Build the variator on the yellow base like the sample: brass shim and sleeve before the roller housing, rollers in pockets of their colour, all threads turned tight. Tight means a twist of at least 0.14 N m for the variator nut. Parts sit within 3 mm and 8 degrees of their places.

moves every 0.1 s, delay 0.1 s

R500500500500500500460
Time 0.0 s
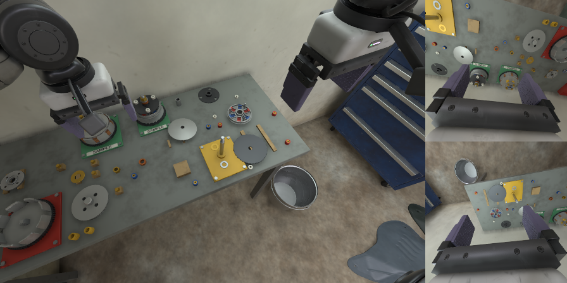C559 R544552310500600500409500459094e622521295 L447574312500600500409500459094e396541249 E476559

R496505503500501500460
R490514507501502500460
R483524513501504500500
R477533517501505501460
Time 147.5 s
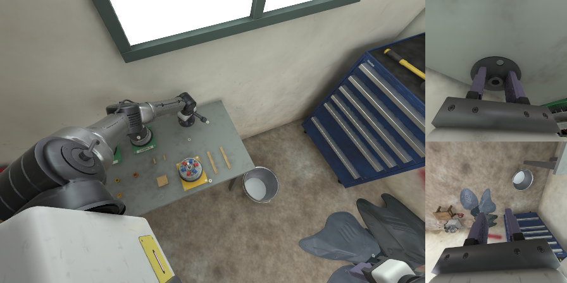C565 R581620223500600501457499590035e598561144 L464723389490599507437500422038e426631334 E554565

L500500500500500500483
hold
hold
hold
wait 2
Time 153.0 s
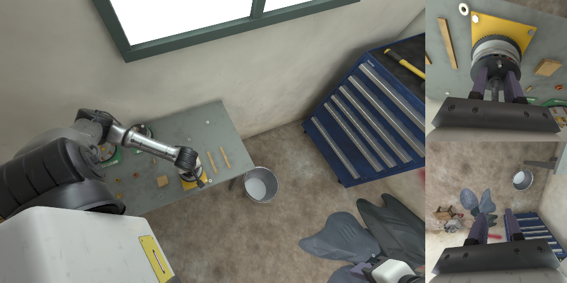C565 R581620223500600501457499590035e598561144 L473705312495599512407500462034e402629325 E554565

hold
L500488500500499500492
L501475499500498500500
L507465497499495500500
L515460493499492499500
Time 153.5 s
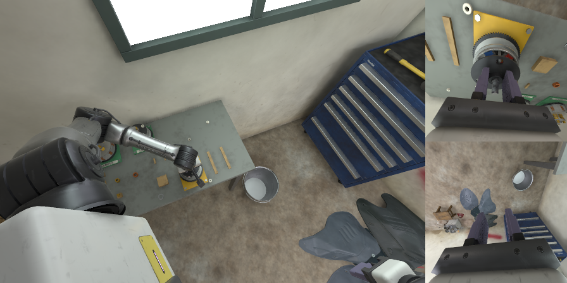C565 R581620223500600501457499590035e598561144 L473700312495599512408500461028e401627327 E554565

L524470489499488499500
L523487488499488500500
L514497492499493500500
hold
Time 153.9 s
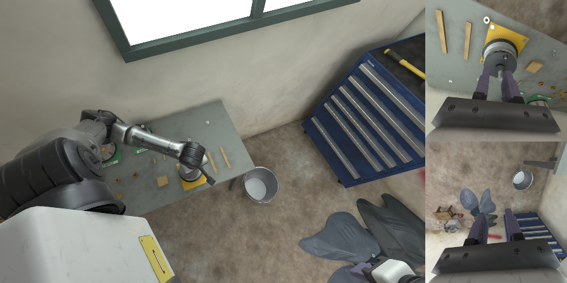C565 R581620223500600501457500590035e598561144 L481688308494599510415500447026e406631325 E554565

hold
L502503499500496500500
L506507497500490500500
L510512495499485499500
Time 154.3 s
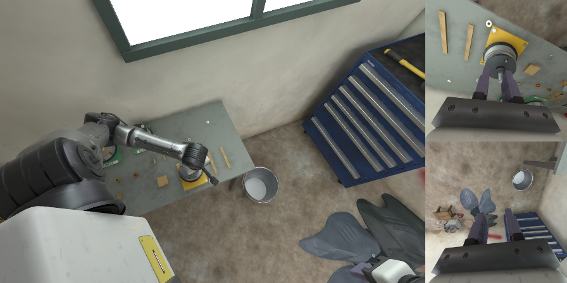C565 R581620223500600501457499590035e598561144 L483688308494599509417500444026e407633324 E554565

L512516495499483499500
L514519494500482499500
L515520494500481499500
L515521494500481499500
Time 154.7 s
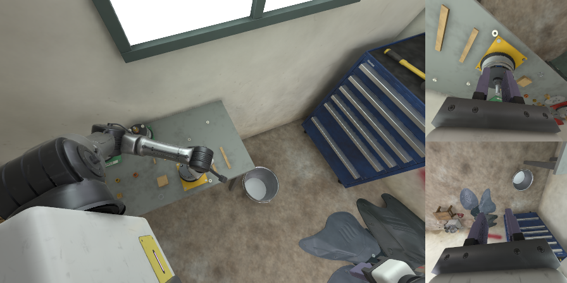C565 R581620223500600501457499590035e598561144 L488695305493600507434500425026e411640317 E554565

L515522494500481499500e513519474
L515522494500481499500e512522464
L514523494499481499500e513523456
L513523494499482499500e514521456
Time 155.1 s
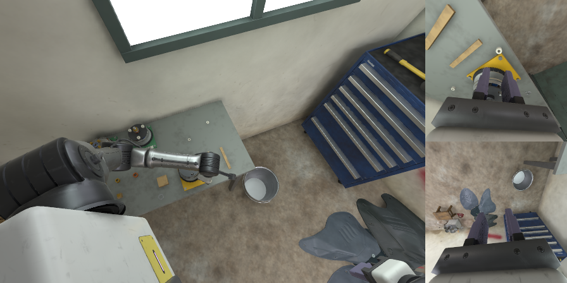C565 R581620223500600501457499590035e598561144 L494704303493600504458501409026e417649304 E554565

L512522495500484499500e515516462
L508518497501488500500e512510472
L504513498501493500500e507506481
L501507500500497500500
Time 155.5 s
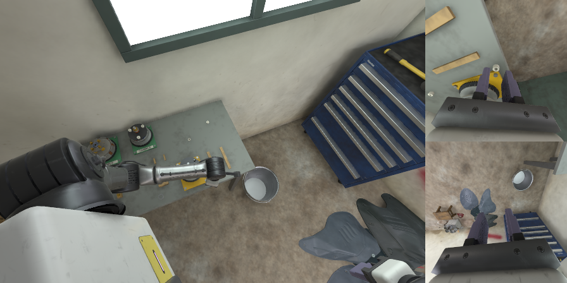C565 R581620223500600501457500590035e598561144 L499714300493600501481500402026e423656288 E554565

R499500500
hold
hold
L501509500500500499500e503502490
